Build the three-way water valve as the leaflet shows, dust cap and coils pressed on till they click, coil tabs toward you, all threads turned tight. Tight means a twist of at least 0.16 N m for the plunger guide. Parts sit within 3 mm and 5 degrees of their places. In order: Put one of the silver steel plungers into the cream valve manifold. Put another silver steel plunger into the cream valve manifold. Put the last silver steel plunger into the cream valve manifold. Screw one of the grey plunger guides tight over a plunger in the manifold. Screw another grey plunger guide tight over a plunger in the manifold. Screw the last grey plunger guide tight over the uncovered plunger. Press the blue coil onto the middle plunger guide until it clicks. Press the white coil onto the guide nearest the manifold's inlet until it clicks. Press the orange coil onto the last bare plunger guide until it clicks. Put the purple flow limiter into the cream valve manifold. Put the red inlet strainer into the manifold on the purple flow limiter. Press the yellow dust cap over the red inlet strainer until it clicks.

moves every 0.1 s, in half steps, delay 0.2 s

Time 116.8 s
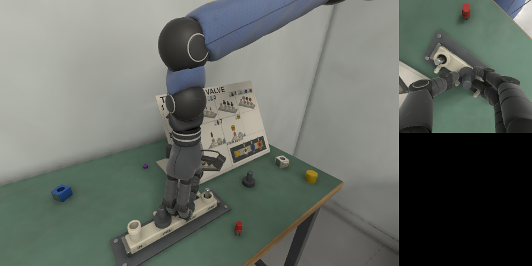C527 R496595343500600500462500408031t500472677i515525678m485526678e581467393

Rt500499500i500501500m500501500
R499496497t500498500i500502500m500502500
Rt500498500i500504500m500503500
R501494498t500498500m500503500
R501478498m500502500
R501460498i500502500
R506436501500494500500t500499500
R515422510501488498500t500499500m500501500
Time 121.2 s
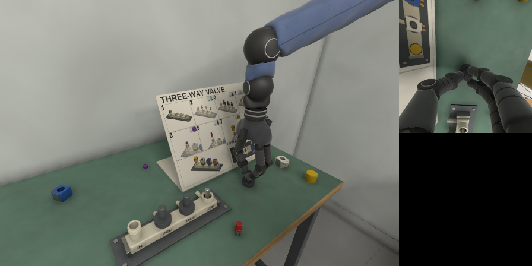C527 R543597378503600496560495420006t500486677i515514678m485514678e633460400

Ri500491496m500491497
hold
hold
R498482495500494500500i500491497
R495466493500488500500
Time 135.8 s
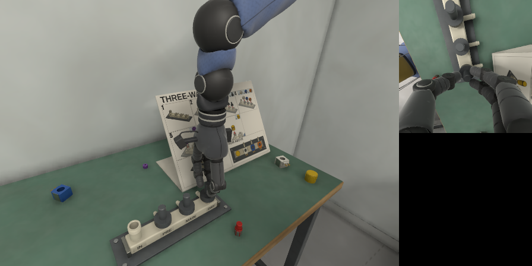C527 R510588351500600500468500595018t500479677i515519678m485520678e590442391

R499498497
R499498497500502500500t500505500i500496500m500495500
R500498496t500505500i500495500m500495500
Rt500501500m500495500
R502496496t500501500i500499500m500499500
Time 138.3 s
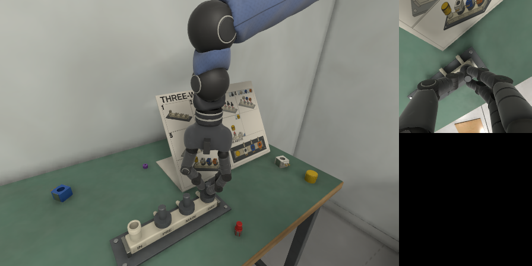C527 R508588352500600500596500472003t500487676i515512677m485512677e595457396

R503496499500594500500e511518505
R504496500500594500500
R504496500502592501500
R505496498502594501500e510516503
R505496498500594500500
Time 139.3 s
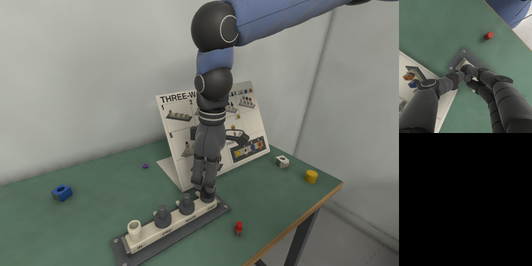C527 R510589353500600500450500413002t500487676i515512677m485512677e600467398

R504496493500594500500e505516503
R503496495500594500500e505510503
R502496492500594500500
R502494492500594500500
R501496494500596500500e504518500
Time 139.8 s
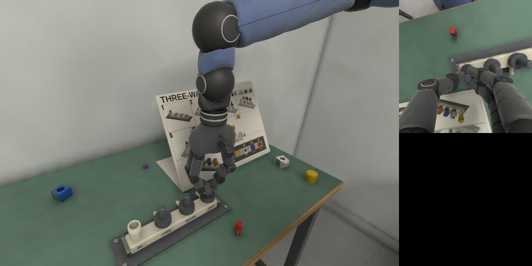C527 R510589352500600500400500495002t500487676i515512677m485512677e601471399

R499496493500594500500
R499494493501594498500
R499496493501580498500e497510501
R500496496502542501500
R502496496502512501500
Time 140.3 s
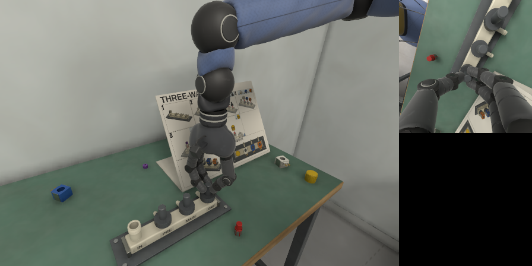C527 R510589351501600500425501566002t500488676i515512677m485512677e601475399

R502494496
Rt500511496i500492497m500490496
Rt500506498i500495499m500494498
Rt500501500i500499500m500499500e502488501
R501496498500498500500t500499500i500501500m500501500
R501496498500496500500t500498499i500502499m500502499
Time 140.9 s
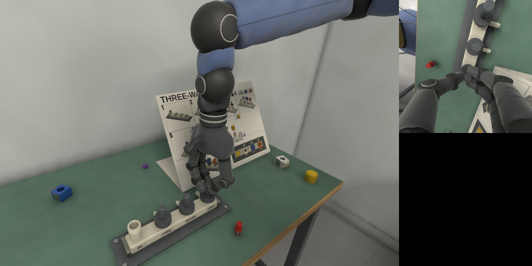C527 R510589351500600500428500570004t500487676i515513678m485513678e601474399

R500496500500486500500t500497499i500503499m500503499e504492502
R497496501500462500500t500497500i500503500m500504500
R497496501500438500500t500497500i500503500
R500500500500420500500i500501500
R500496500500410500500e501486498
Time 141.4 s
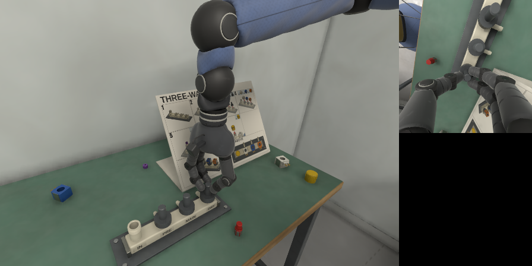C527 R510588352500600500415500553011t500483676i515517677m485517677e600472399

R500496500500408500500t500498500i500501500m500501500
R500496500500406500500t500498501i500501501e497484496
R500494500501408498500t500498501
R499498497501408498500i500501501
R498498499500408500500t500499500e500490500
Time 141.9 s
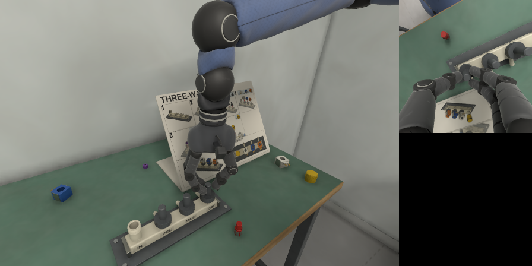C527 R510588352500600500407500462016t500480676i515519678m485519678e599467398

R498498499498406499500
R499496497500408500500e495484497
R499498497500408500500
R496496498500408500500
R496498498500406500500e496482496
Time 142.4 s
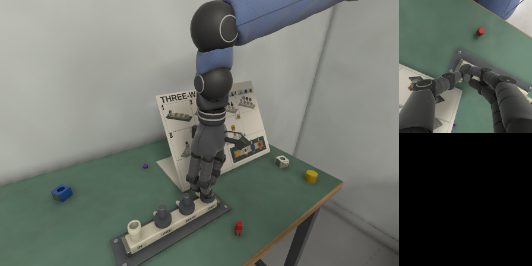C527 R509588353500600500471500404017t500479676i515519678m485519678e598463397

R497496496500408500500
R497496496500406500500
R499496497500406500500e493484496
R500498496500404500500
R498496495500404500500
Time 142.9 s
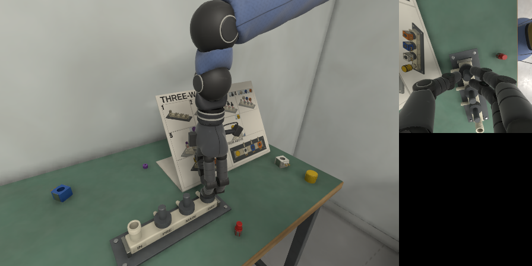C527 R509588353500600500549500413017t500479676i515519678m485519678e596457396

R498498495500404500500e492482494
R498496495500402500500
R500496496500402500500
R500496496500402500500e494480495
R501498494500402500500
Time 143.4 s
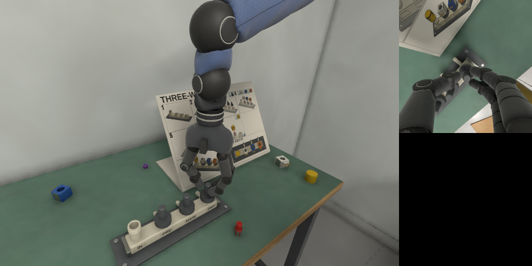C527 R508588352500600500599500486017t500479676i515519678m485519678e593452395

R501496494500404500500
R503496495500402500500e492482494
R503498495500402500500
R502498496500402500500
R502498496500404500500e491480491
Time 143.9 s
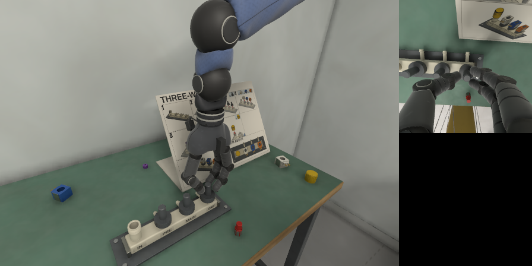C527 R509588352500600500570500572017t500479676i515519678m485519678e591446393

R504496497501406498500
R502496496500412500500
R501496498500424500500
R501498498500446500500
R501498498500468500500e496490496
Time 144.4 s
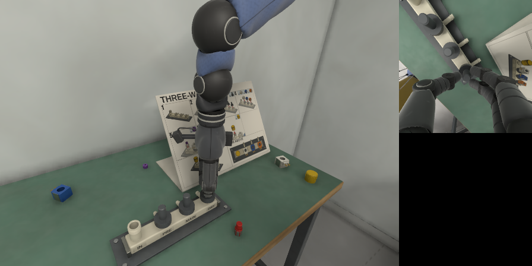C527 R509588351500600500489500599017t500479676i515519678m485519678e588440390

R501496498500484500500
R500496496
hold
hold
Rt500505500i500495500m500496500
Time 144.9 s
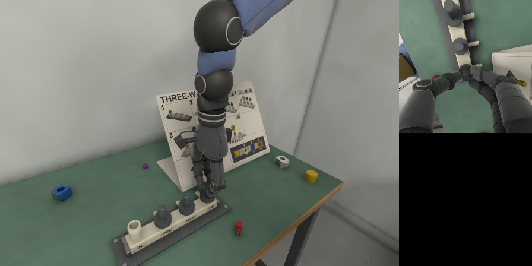C527 R509588351500600500468500595017t500479676i515519678m485519678e588438390

R498496495
R499496493500502500500t500505500i500494500m500496500
R501498494t500505500i500494500m500496500
Rt500505500i500494500m500501500
Rt500499500i500494500
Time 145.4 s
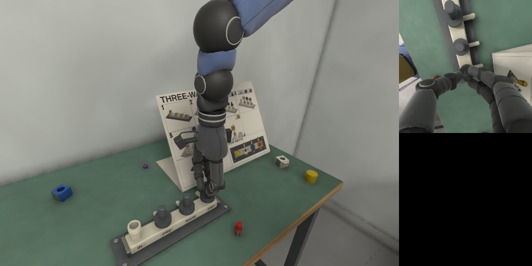C527 R509588351500600500469500595007t500485677i515513679m485516678e588438390

R500498496t500503499i500497499m500496499
R500498496500502500500t500508496i500494496m500491497
Rt500510496i500493496m500490497
R500496496500504500500t500510496i500492496m500490497
R500496496500510500500t500510496m500491497
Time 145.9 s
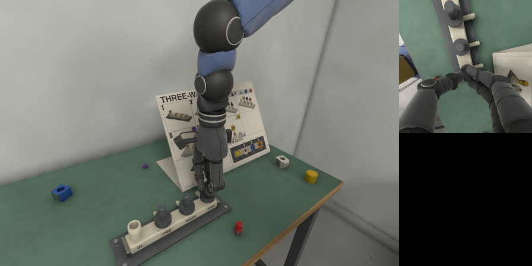C527 R509589351500600500470500595004t500487676i515511678m485515678e588438390

R500496496500520500500t500510496i500491497
R497496496500548500500t500510495i500491496
R497496496500576500500t500511495m500491496e516544517
R497496496500588500500i500491496m500490496e522562522
R496496498502592501500t500511495i500491496m500489496
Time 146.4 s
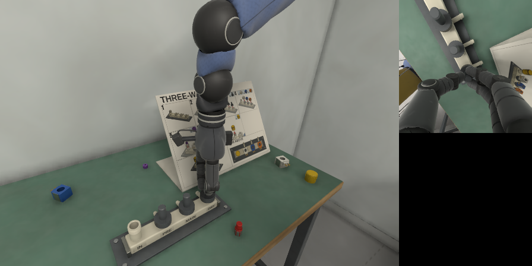C527 R509589350500600500514500599001t500488676i515509678m485515678e589443392

R498496499502592501500
R498496499500594500500
R498496499500596500500e508522506
R498496499500596500500
R499496497502596501500
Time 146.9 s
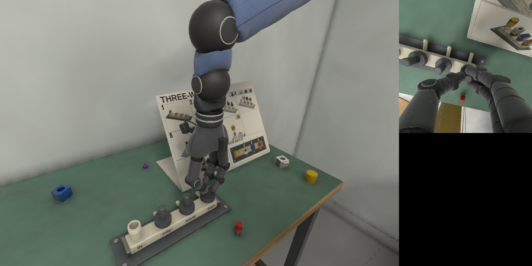C527 R508589351500600500586500551001t500488676i515509678m485514678e592452395

R501496498502594501500e508524506
R501496498500594500500
R501496498500590500500e504506502
R504496497500588500500e503500499
R502496496500590500500
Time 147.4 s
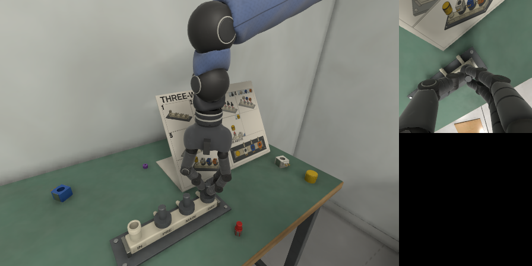C527 R508589353500600500597500474001t500488676i515509677m485514678e594457396

R502494496500590500500
R502496496500592500500e509518504
R503496495500596500500
R503494495500596500500
R503496495500594500500e509520504
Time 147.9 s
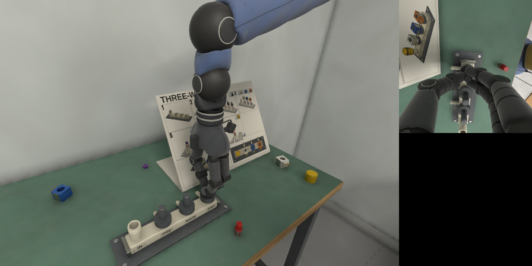C527 R509589353500600500542500409001t500488676i515508677m485513678e597460397

R503496495502594501500
R503496495502594501500
R503494495500594500500e508520502
R501496494500594500500
R502496492500596500500
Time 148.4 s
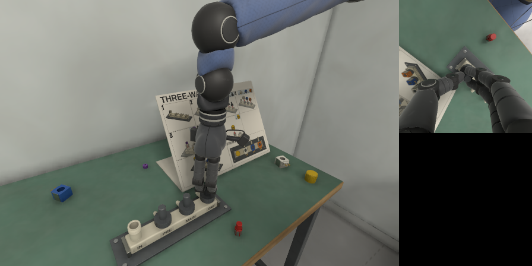C527 R510589353500600500455500410001t500487676i515508677m485513678e599466398

R502494492500594500500e505516503
R502496492500594500500e505510503
R500496491500594500500e505514503
R499494493500594500500t500513494i500494497e507518504
R499496493500594500500
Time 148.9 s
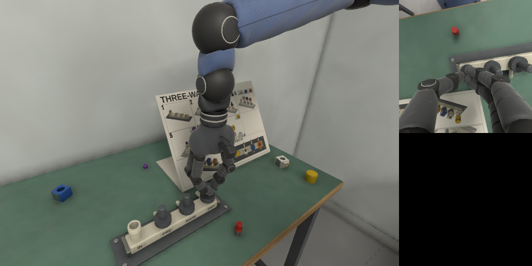C527 R510589352500600500401500489001t500487676i515508677m485513678e600470398

R499496493502594501500
R499494493502594501500
R497496492500588500500e504512502
R498496495500554500500
R500494496500518500500
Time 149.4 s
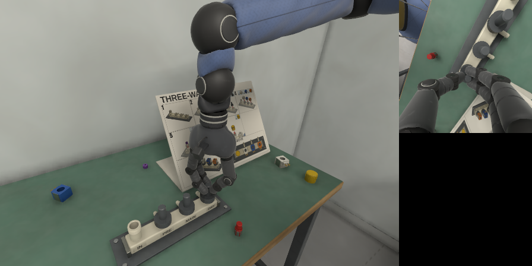C527 R510589351500600500422500563000t500488676i515508677m485514678e600474399

hold
R499494497500500500500
Rt500509496i500495498m500492497
Rt500503499i500498499m500497499e504492502
R500494496500498500500t500499500i500501500m500501500e500482500
Rt500498500i500502500m500502500e498478499
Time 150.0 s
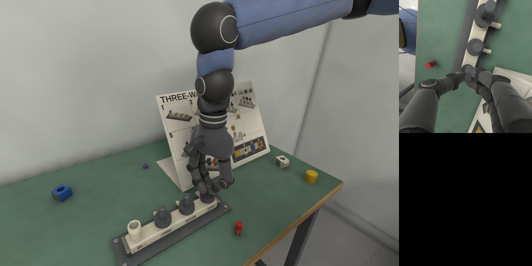C527 R510589351500600500428500569001t500488676i515509677m485514678e600474399

R501496498500492500500t500497500i500503500m500503500e498470499
R501496498500470500500t500496500i500504500m500504500e493450496
R500496500500444500500t500488500i500516500m500513500e492454494
R502496501500424500500t500482500i500525499m500521499
R504496502500414500500i500521500m500516499e503486499
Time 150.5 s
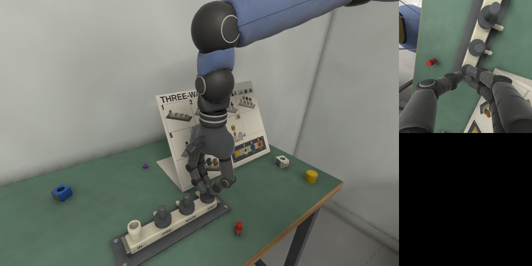C527 R510589351500600500417500556010t500483676i515513678m485518678e597463397

R503496504500408500500i500510501m500506500
R499498502500408500500i500501501e497484496
R500500500500408500500
R497496501500410500500
R498496499501414498500m500499500
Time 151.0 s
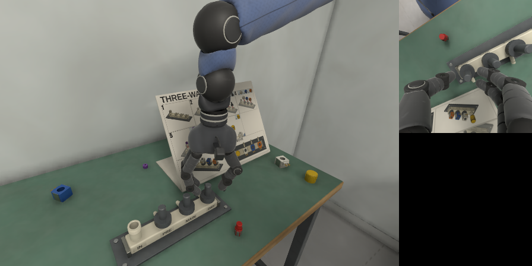C527 R510589352500600500405500468045t500466676i515534678m485534678e597458397

R498498499501412498500
R497496501500408500500
R497498501500406500500
R496500498500406500500
R496504496500404500500e487490496
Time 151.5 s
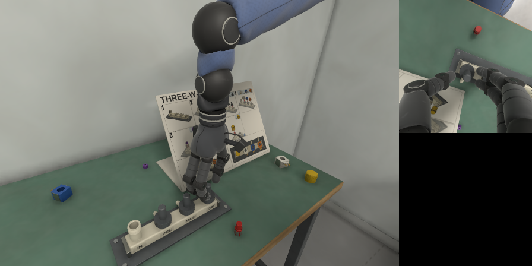C527 R510589353500600500454500411044t500466676i515533678m485533678e596456396

R496506496500404500500
R496508496500404500500e486484493
R498510495500404500500
R498508495500402500500
R500508496500408500500e487488494
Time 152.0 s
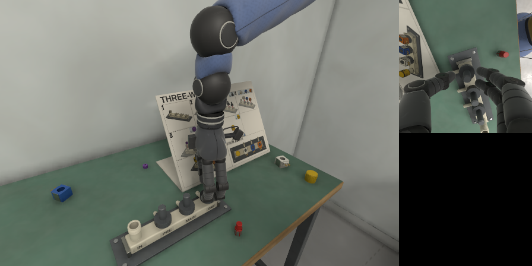C527 R509591353500600500543500410044t500466676i515533678m485533678e592451394

R500508496500416500500
R501506494500424500500
R501506494500432500500e499508502
R500504496500450500500e509528509
R501502498500468500500
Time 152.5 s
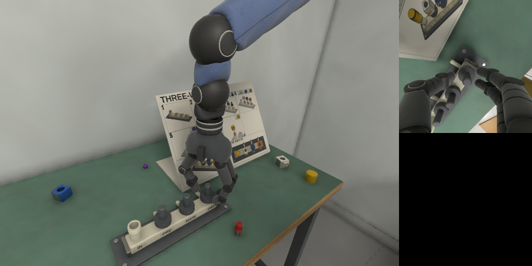C527 R509594352501600500595499469044t500466676i515533678m485533678e589449393

hold
R500498496502496501500
hold
hold
R501498498t500503501i500496500m500496500
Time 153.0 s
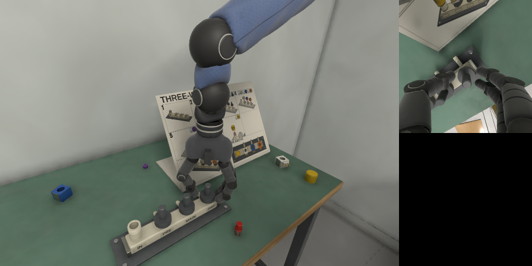C527 R509595352500600500599500490044t500466676i515533678m485533678e589452394

Rt500504501i500495500m500495500
R501498498500502500500t500504500i500495500m500495500
Rt500505500i500495500m500495500
Rt500506500i500495500m500495500
Ri500495500m500495500
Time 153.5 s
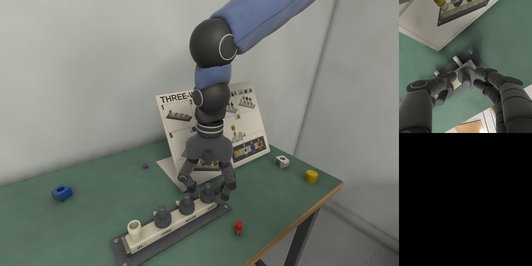C527 R509595352500600500599500489034t500471677i515528678m485527678e590452394

Rt500504499i500497499m500498499
R499498497500502500500t500511496i500491497m500492497
R499498497500504500500t500519492i500485495m500486495
R501498498500510500500t500521491i500484494m500484494
R501496498500534500500t500521492i500483495m500483495
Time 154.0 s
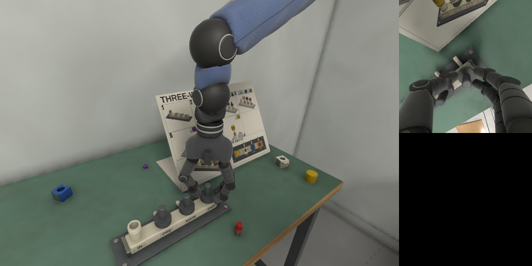C527 R509595352500600500599500487029t500474676i515525678m485525678e590452394

R501496498500556500500
R501498498500566500500i500483495
R501498498502568501500
R502498496502568501500e509514504
R502496496500568500500
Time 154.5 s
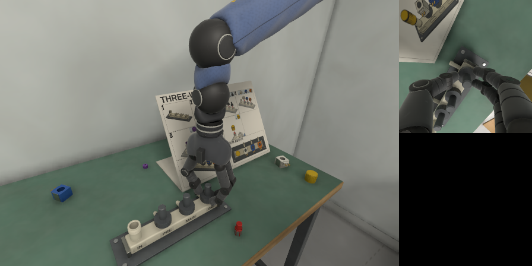C527 R509595352500600500581500442028t500474676i515525678m485525678e592457395

R501496498500568500500
R501498498500564500500
R502498496500554500500
R502498496500542500500e504508502
R502498496502536501500
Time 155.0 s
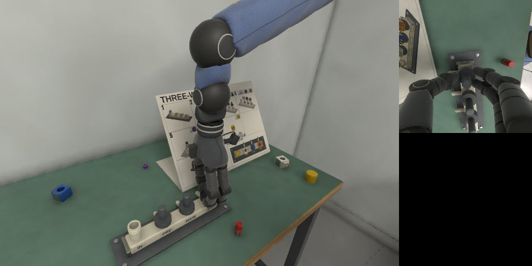C527 R509595352500600499530499405028t500474676i515525678m485525678e594461396

R502496496503534499500
R502496496500532500500
R502498496500534500500
R502498496500534500500
R502498496500534500500
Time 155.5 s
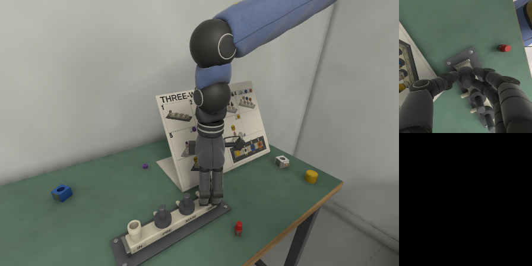C527 R509595353500600500501500400028t500474676i515525678m485525678e595462397

R502496496500534500500e504506502
R502496496500534500500
R502498496500534500500
R502498496500532500500
R502496496501522498500
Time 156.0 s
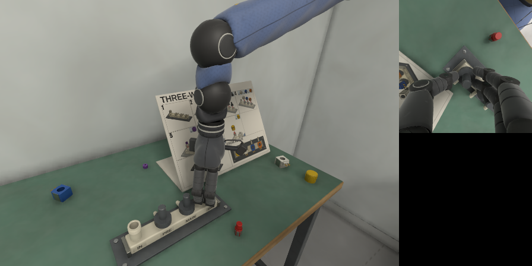C527 R509595353500600499467499406028t500474676i515525678m485525678e596464397

hold
R500498496
hold
Rt500516494i500488496m500487496
Rt500505499i500496499m500496499
Rt500499500i500501500m500501500
Rt500498500i500502500m500502500
Rt500498500i500503500m500503500
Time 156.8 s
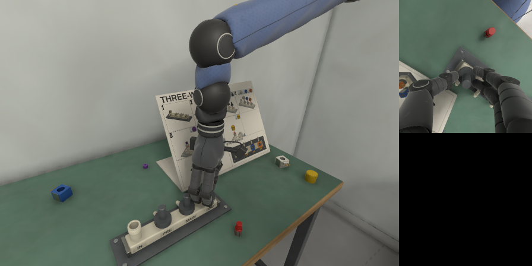C527 R509595352501600500461500408033t500471677i515526678m485527678e596465397

Rt500497500i500504500m500504500
R501494498
R499478497
R499460497
R493438496i500501500e507466499
R480424499e500456496
R451428500500498500500e477458488
